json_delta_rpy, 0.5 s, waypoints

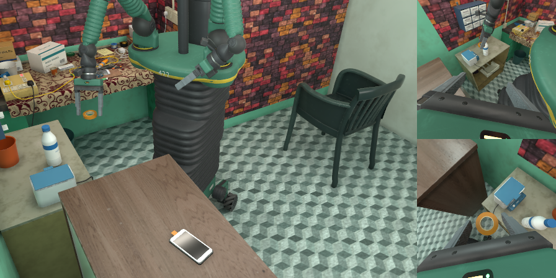R 506 -195 328, 37 18 -91, 43 -90 0, 80. L 340 177 494, 24 -70 -67, -97 -14 -20, 110. Base. Camera 1545 862 1212, -73 -35 -58, -45 89 3

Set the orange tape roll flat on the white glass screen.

{"right": {"position": {"x": 0.5, "y": 0.6, "z": -0.1}, "rotation": {"roll": -0.1, "pitch": 0.0, "yaw": 0.0}, "grip": 0.64}, "left": {"position": {"x": 0.6, "y": 0.7, "z": -0.3}, "rotation": {"roll": -0.1, "pitch": 0.0, "yaw": 0.0}}, "base": {"forward": 28.0, "left": 122.0, "turn_left": -2.5}}
